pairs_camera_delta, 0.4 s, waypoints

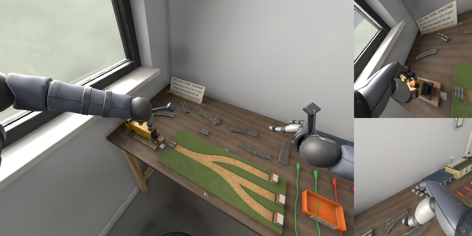R 402 31 558, -20 -9 98, 97 -18 18, 75, tips 15 2 124, 21 92 125, 4 92 125, -12 93 122, -28 94 107. L -121 35 656, -1 70 72, 21 70 -68, 23, tips 15 -28 125, 24 -65 125, 6 -66 125, -10 -41 66, -22 -39 60. Base. Camera 613, 0 -70 -72

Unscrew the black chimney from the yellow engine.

R: position x=-1 y=+0 z=+0 grip=+1 thumb thumb_x=+0 thumb_y=-1 thumb_z=+0 index index_x=+0 index_y=+0 index_z=+1 middle middle_x=+0 middle_y=-1 middle_z=+0 ring ring_x=+0 ring_y=+0 ring_z=+0 little little_x=+0 little_y=+0 little_z=+0 | L: position x=-1 y=+0 z=+0 rotation rx=-0.5 ry=+31.1 rz=+31.8 grip=+1 thumb thumb_x=+0 thumb_y=+0 thumb_z=+0 index index_x=+0 index_y=+0 index_z=+0 middle middle_x=+0 middle_y=+0 middle_z=+0 ring ring_x=+0 ring_y=+0 ring_z=+0 little little_x=+0 little_y=+0 little_z=-1 | base forward=+0 left=+0 turn_left=+0.0
